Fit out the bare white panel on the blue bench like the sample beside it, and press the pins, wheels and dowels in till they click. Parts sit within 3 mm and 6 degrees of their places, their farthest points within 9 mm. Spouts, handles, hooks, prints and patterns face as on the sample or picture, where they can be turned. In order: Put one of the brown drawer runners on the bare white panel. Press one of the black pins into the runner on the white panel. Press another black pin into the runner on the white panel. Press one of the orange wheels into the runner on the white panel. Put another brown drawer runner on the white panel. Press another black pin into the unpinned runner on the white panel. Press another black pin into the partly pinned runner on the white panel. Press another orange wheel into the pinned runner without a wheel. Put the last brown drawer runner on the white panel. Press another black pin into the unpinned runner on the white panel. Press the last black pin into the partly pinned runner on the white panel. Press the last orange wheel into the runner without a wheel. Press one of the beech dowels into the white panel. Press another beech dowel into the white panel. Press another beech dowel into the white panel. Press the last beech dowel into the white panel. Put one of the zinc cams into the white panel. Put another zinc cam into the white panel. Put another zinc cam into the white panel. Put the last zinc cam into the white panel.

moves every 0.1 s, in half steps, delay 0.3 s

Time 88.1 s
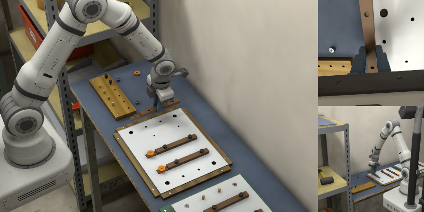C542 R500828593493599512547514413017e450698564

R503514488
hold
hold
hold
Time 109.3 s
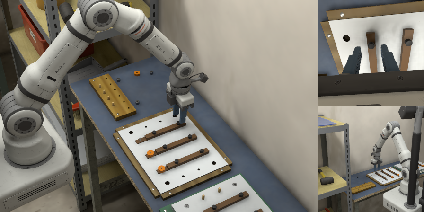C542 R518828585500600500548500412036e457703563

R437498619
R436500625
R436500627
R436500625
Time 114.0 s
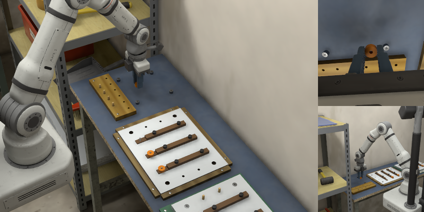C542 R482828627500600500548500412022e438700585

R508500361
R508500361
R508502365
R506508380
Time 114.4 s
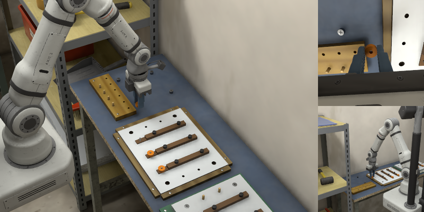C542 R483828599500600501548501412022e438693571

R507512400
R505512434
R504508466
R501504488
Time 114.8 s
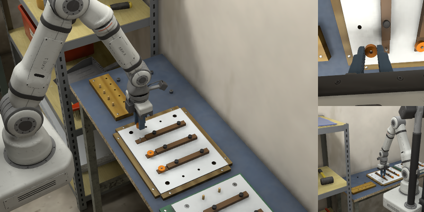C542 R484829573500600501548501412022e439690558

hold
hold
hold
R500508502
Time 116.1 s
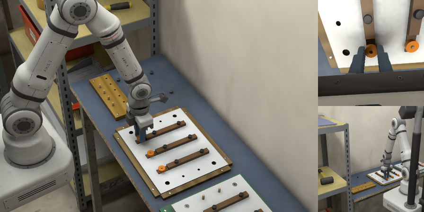C542 R484835567500600500548500412022e445693555

R500512500
R500516500
R500516500
R500520500
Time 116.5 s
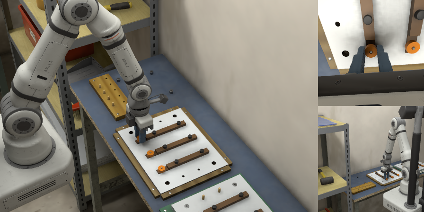C542 R484836567500600500548500412022e445693555

R500526500
R500528500
hold
R500512500
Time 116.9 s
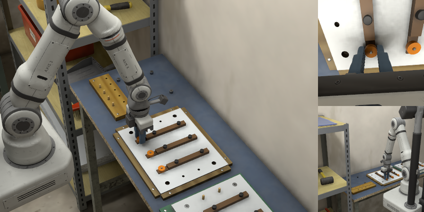C542 R484837567500600500548500412022e447694556

R500500500
R500496500
R500494500
hold
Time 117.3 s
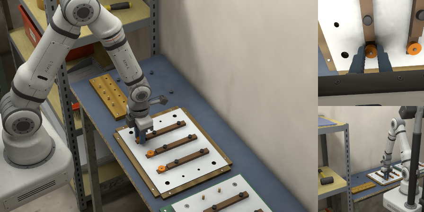C542 R484837567500600500548500412021e447694556

hold
hold
R500500500
hold
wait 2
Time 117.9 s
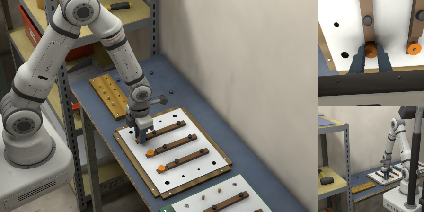C542 R484837567500600500548500412021e446694556

R500498500500500500515
hold
hold
hold
hold
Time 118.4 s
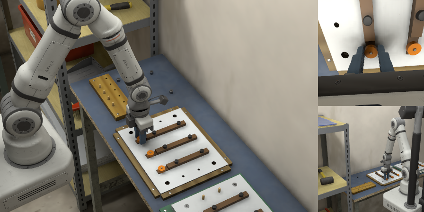C542 R484837567500600500548500412029e447694556

R500490500
R498476500500500500490
R492460508
R485452523
R470460551
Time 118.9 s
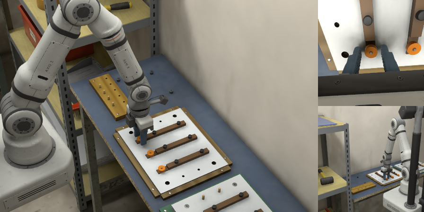C542 R484836567500600500548500412036e446693555

R456476580
R443490601
R437496611
R433500615
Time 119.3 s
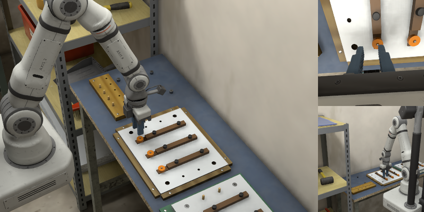C542 R481828572500600500548500412026e437689556

R433502615
R441504605
R450506588
R467508560
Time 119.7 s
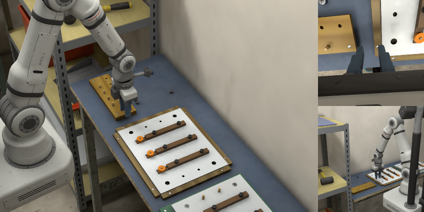C542 R470826593501600500548500412026e430688565

R482506533
hold
R498502502
hold
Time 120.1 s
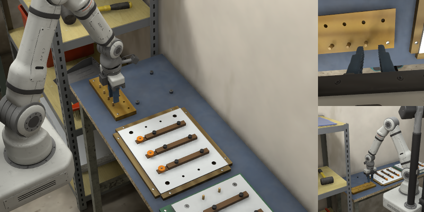C542 R459828611500600500548499412026e426690575

R500500500
hold
hold
R500508500
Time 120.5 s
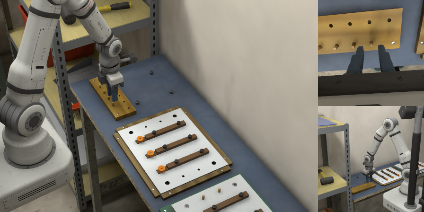C542 R459828613500600500548500412026e426690576

R500518498
R498532498
R500538498
R500536500
R500524500
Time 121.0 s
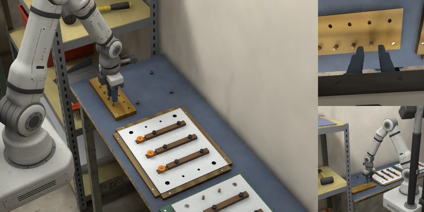C542 R459830613500600500548500412026e427691577

R498512500
hold
hold
R502500500500500500474
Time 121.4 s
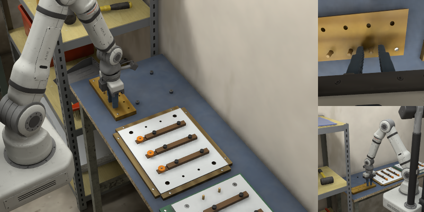C542 R458836612500600500548500412026e431694581

hold
hold
hold
hold
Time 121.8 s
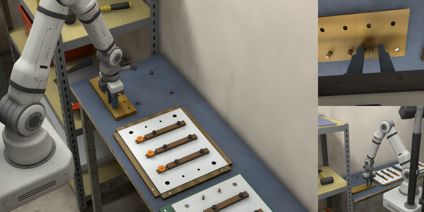C542 R458837612500600500548500412021e431695581

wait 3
R500482500
R502464498
R513444483
R530438465
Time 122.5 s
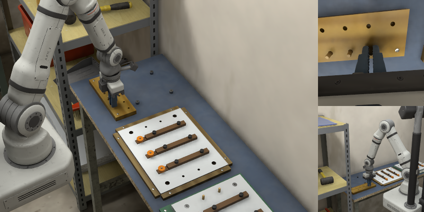C542 R459837612500600500548500412006e431695581

R561452437
R584476416
R599494399
R603500395
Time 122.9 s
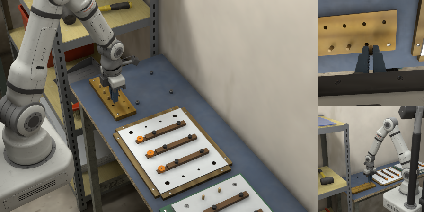C542 R461827609500600501548500412006e427690573

R603502391
R603502393
R605502393
R605502393
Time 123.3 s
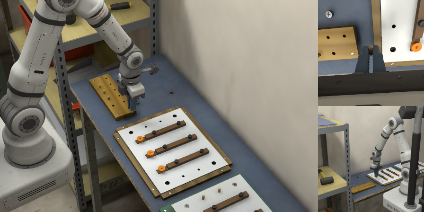C542 R480824591500600501548501412006e434689563

R605500391
R605502391
R605502393
R603506395
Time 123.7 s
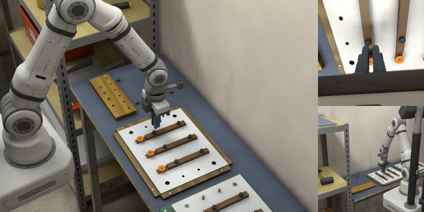C542 R500824569500600501548501412006e445692554

R596514403
R582524416
R555524443
R529520471
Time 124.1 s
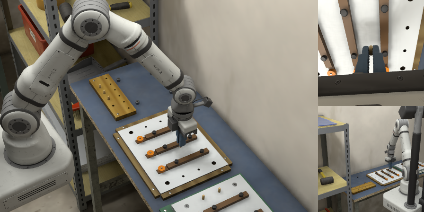C542 R521824547500600501548501412006e456699544

R510510492
hold
hold
hold
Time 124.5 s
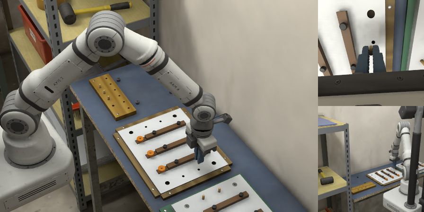C542 R533829534500600500548500412006e465706538

R498510498
R498518496
R498524496
R500522498
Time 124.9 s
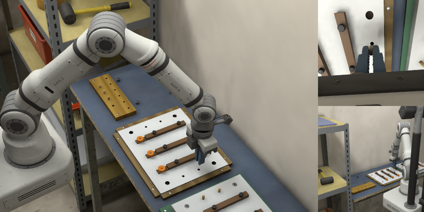C542 R533829534500600500548500412006e465707538

R500522500
R500518500
R500512500
hold
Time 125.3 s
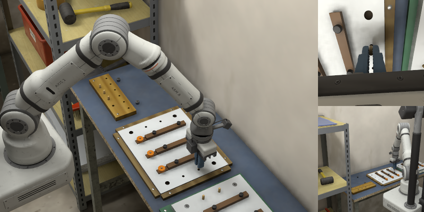C542 R533834534500600500548500412006e467709537

hold
hold
R500508500
R500514500
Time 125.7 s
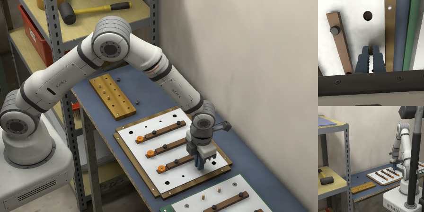C542 R533836534500600500548500412006e468710537

R500518500
R500520500
R500524500
R500526500
R500526500
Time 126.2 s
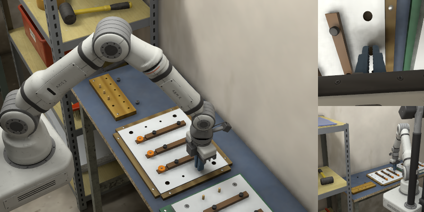C542 R533837534500600500548500412006e469710537

hold
R500510500
R498496500
R498492500
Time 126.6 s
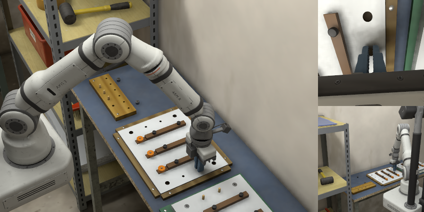C542 R533838534501600500548500412007e470711537

hold
R500492500
hold
hold
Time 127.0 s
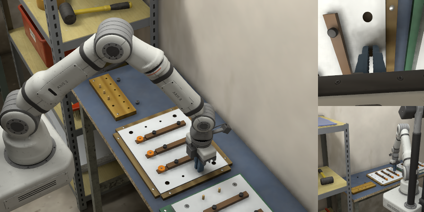C542 R533838534500600500548500412006e469711537

hold
R500500500
hold
hold
R498496500
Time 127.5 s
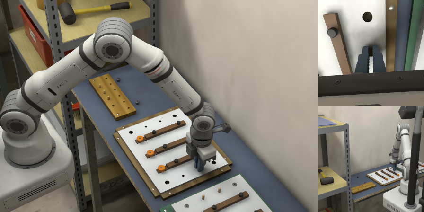C542 R533838534500600500548500412006e469711537

R498496500500500500520
hold
hold
hold
hold
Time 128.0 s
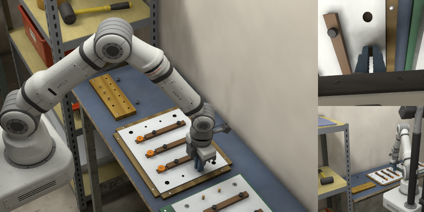C542 R533838534500600500548500412009e470711537

hold
hold
R500490500
R500474500
R492456508
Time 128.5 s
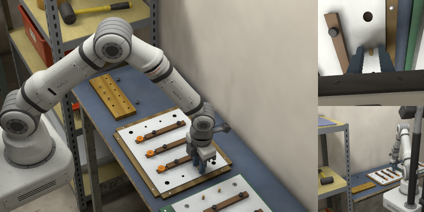C542 R533837534500600500548500412026e469711537

R477446523
R452454552
R430472577
R412490596
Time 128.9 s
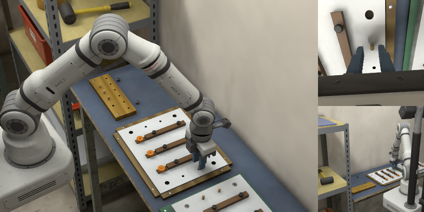C542 R532832535500600500548500412026e467708537

R407498602
R403500605
R401500607
R401500607
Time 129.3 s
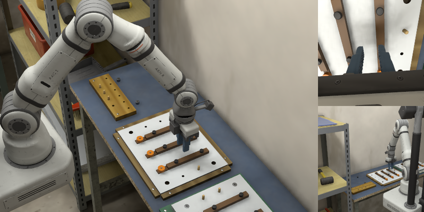C542 R518827551500600500548500412026e457699544

R403500607
R403498607
R403498607
R403500607
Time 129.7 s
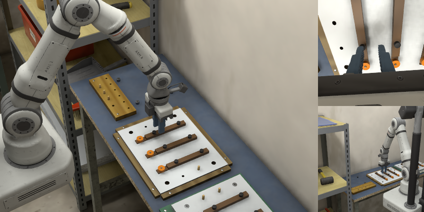C542 R498827572501600500548499412026e446694555

R403500607
R403500607
R403502607
R411504600
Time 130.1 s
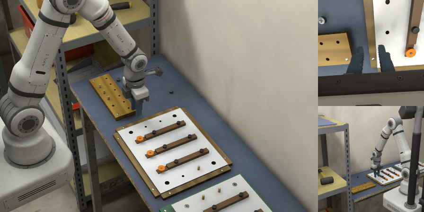C542 R478827594501600500548499412026e436691565

R422506588
R445506563
R470506535
R489504517
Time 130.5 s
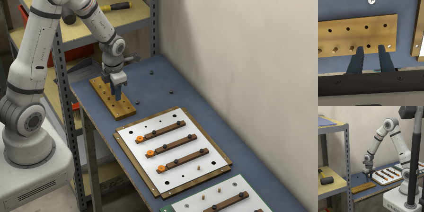C542 R460827614501600500548499412026e427690575

hold
hold
hold
R500506500
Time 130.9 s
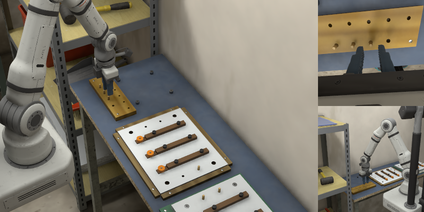C542 R454828621500600500548500412026e424691580

R500516498
R500532498
R500540498
R500536500
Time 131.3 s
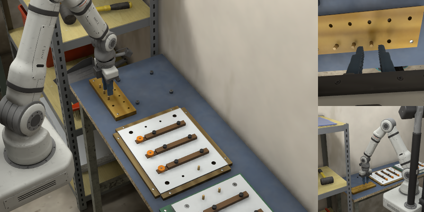C542 R454829621500600500548500412026e424692580

R498524500
R498512500
hold
hold
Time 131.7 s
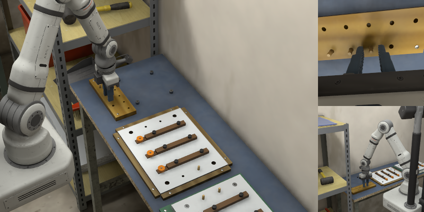C542 R454836621500600500548500412026e427695585

R500498500500500500474
hold
hold
hold
hold
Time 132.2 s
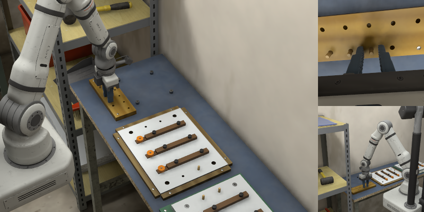C542 R454837621500600500548500412026e428696586

hold
hold
hold
R500486500
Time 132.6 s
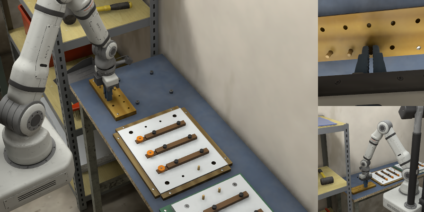C542 R454837621500600500548500412006e428696586

R502468498
R511446485
R522436467
R545450436
R562474409
R577492392
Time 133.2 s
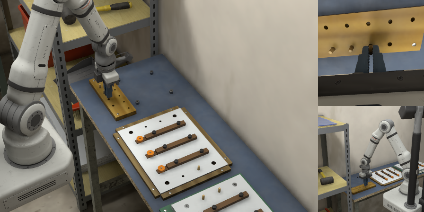C542 R454831620500600500548500412006e426693581

R581498386
R581500384
R583502384
R583502384
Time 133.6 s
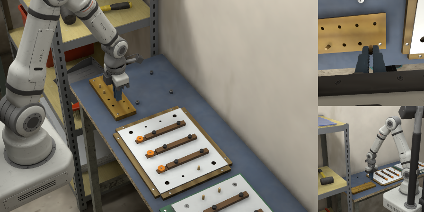C542 R466824604499600501548501412006e427688569

R583500384
R583500384
R583502384
R585502382
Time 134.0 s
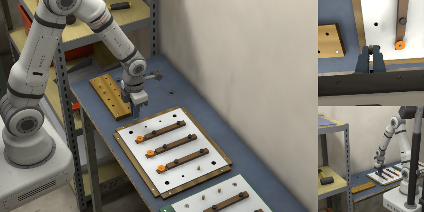C542 R482824581500600501548501412006e435688558

R585502382
R585502382
R581506386
R575514396
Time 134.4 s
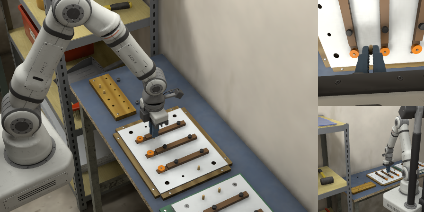C542 R498824557500600501548501412006e443691548

R562522413
R541524442
R523518471
R508510492
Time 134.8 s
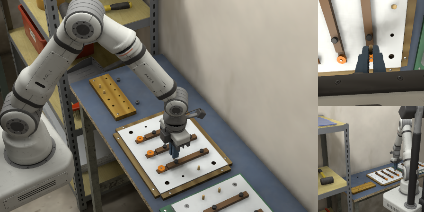C542 R514825535500600501548501412006e453696538

R502504498
hold
hold
hold
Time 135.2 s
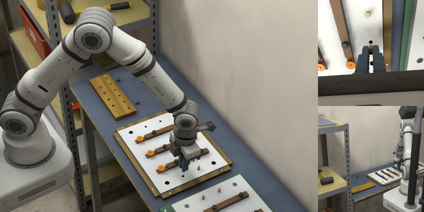C542 R520829527500600500548500412006e458701534

R500510502
R498520502
R498524502
R500522500
R500520500
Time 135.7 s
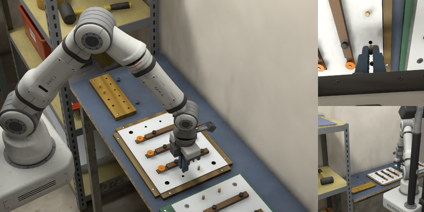C542 R520830526500600500548500412006e459701534

R500520500
hold
hold
hold
